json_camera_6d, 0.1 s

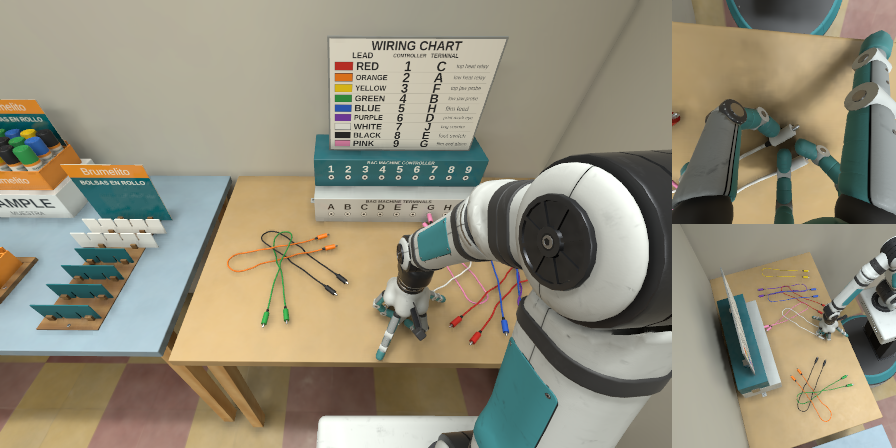R 159 232 770, 0 71 71, -64 -54 54, 27, tips 0 -21 133, 109 -35 132, 12 17 133, -12 17 133, -113 -37 129. Base. Head 0 45. Camera 1557, 0 -71 -71
{"arm": {"position": [0.159, 0.232, 0.770], "rotation": [-0.766, 0.455, -0.453, -0.642, -0.543, 0.540], "gripper": 0.027, "thumb": [0.000, -0.021, 0.133], "index": [0.109, -0.035, 0.132], "middle": [0.012, 0.017, 0.133], "ring": [-0.012, 0.017, 0.133], "little": [-0.113, -0.037, 0.129]}, "base": [0.000, 0.000, 0.000], "head": [0.001, 0.785]}

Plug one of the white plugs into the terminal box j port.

{"arm": {"position": [0.159, 0.238, 0.776], "rotation": [-0.766, 0.455, -0.453, -0.642, -0.547, 0.537], "gripper": 0.027, "thumb": [0.000, -0.022, 0.133], "index": [0.113, -0.037, 0.129], "middle": [0.012, 0.017, 0.133], "ring": [-0.012, 0.018, 0.133], "little": [-0.113, -0.036, 0.129]}, "base": [0.000, 0.000, 0.000], "head": [0.001, 0.785]}
